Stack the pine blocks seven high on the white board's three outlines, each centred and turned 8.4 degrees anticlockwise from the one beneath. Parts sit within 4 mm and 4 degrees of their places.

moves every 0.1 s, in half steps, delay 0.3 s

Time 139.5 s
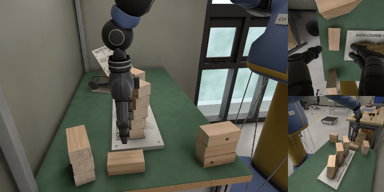C525 R484582367501600501490499600085t500445677i515553678m485553678e523448460

R501538496e496532492
R503522499e497522495
hold
hold
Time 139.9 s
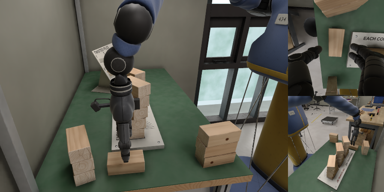C525 R484595365501600500488500599085t500445677i515553678m485553678e522458456

hold
R503498499
hold
hold
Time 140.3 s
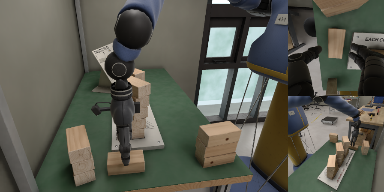C525 R484597365500600500488500599085t500445677i515553678m485553678e522460456

R502500501
hold
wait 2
R503510499t500505500i500495500m500495500
R503522499499500502500
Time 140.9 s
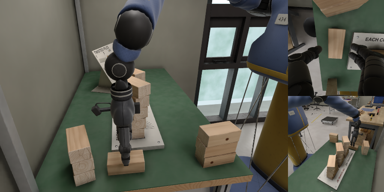C525 R484598365500600500488500599085t500445677i515553678m485553678e522460456

R503534497t500505500m500495500e493544496
R503536497t500505500i500495500m500495500e489556501
R502538501t500505500i500495500m500495500e492552500
R500530500t500505500i500495500m500495500e497540491
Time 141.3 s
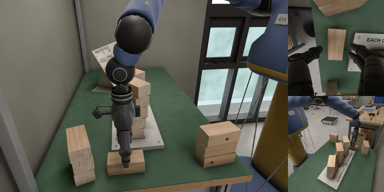C525 R484601365500600500488500599077t500449677i515549678m485549678e521462456

R503522499t500505500i500495500m500495500
R503512497t500505500i500495500m500495500
R504508499t500505500i500495500m500495500
Rt500505500i500495500m500495500
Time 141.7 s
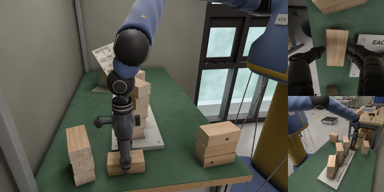C525 R484609365500600500488500599066t500455677i515544678m485544678e520470456

R502500501t500505500i500494500m500501500
Rt500503499i500497499m500498499
Rt500509498i500494499m500493499
Rt500514497i500490498m500489498
R502494501t500514497i500489498
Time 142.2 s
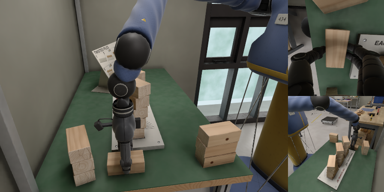C525 R484611365500600500488500599057t500460677i515539679m485540678e519472456

R502478501t500515496i500488497m500489498
R502456501
R501430503
R502412507503502499500t500514497i500488498
R502398513503504499500
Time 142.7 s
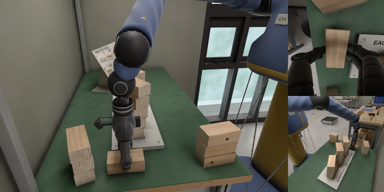C525 R484608365500600500488500599055t500461676i515539678m485539678e519471456

R502392515500504500500
R500386519500506500500
R500388521501506498500
R501390523503506499500
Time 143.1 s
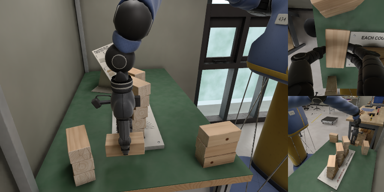C525 R484590367500600500490500599055t500461676i515539678m485539678e520460460

R502394528503506499500e515438526
R500396534501508498500e513440533
R498400546501512498500e511444545
R499412556502514501500
